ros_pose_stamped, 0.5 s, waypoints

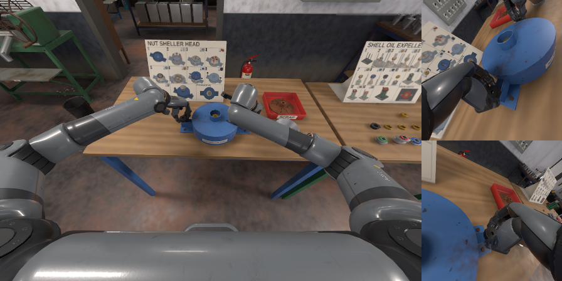R 601 -173 63, 0 -1 -100, 71 -70 1, 26, tips 14 25 123, 25 66 125, 6 68 125, -14 43 56. L 607 136 64, 0 1 -100, -70 71 1, 26, tips 16 -25 123, 25 -68 125, 6 -66 124, -13 -42 56. Base. Head 0 54. Camera 125 1 551, 58 0 -81, 0 -100 0
right_pose: {position: {x: 0.6009, y: -0.1731, z: 0.0634}, orientation: {x: 0.923, y: 0.385, z: 0.001, w: 0.003}}
right_gripper: {position: 0.0257}
right_thumb: {thumb_x: 0.0136, thumb_y: 0.0248, thumb_z: 0.1230}
right_index: {index_x: 0.0253, index_y: 0.0661, index_z: 0.1245}
right_middle: {middle_x: 0.0056, middle_y: 0.0681, middle_z: 0.1248}
right_ring: {ring_x: -0.0135, ring_y: 0.0427, ring_z: 0.0564}
left_pose: {position: {x: 0.6066, y: 0.1359, z: 0.0636}, orientation: {x: -0.381, y: 0.925, z: 0.004, w: 0.001}}
left_gripper: {position: 0.0258}
left_thumb: {thumb_x: 0.0165, thumb_y: -0.0247, thumb_z: 0.1235}
left_index: {index_x: 0.0254, index_y: -0.0679, index_z: 0.1246}
left_middle: {middle_x: 0.0056, middle_y: -0.0661, middle_z: 0.1244}
left_ring: {ring_x: -0.0135, ring_y: -0.0421, ring_z: 0.0563}
base: {forward: 0.0000, left: 0.0000, turn_left: 0.000}
head: {pan: 0.001, tilt: 0.948}

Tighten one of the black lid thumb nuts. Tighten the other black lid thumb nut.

right_pose: {position: {x: 0.5985, y: -0.1751, z: 0.0759}, orientation: {x: 0.923, y: 0.384, z: -0.001, w: 0.003}}
right_gripper: {position: 0.0325}
right_thumb: {thumb_x: 0.0124, thumb_y: 0.0219, thumb_z: 0.1233}
right_index: {index_x: 0.0254, index_y: 0.0697, index_z: 0.1249}
right_middle: {middle_x: 0.0056, middle_y: 0.0718, middle_z: 0.1252}
right_ring: {ring_x: -0.0134, ring_y: 0.0423, ring_z: 0.0567}
left_pose: {position: {x: 0.6047, y: 0.1354, z: 0.0629}, orientation: {x: -0.462, y: 0.887, z: 0.005, w: -0.001}}
left_gripper: {position: 0.0325}
left_thumb: {thumb_x: 0.0164, thumb_y: -0.0208, thumb_z: 0.1238}
left_index: {index_x: 0.0255, index_y: -0.0708, index_z: 0.1248}
left_middle: {middle_x: 0.0056, middle_y: -0.0689, middle_z: 0.1248}
left_ring: {ring_x: -0.0133, ring_y: -0.0419, ring_z: 0.0567}
base: {forward: -0.0001, left: 0.0000, turn_left: -0.001}
head: {pan: 0.003, tilt: 0.947}
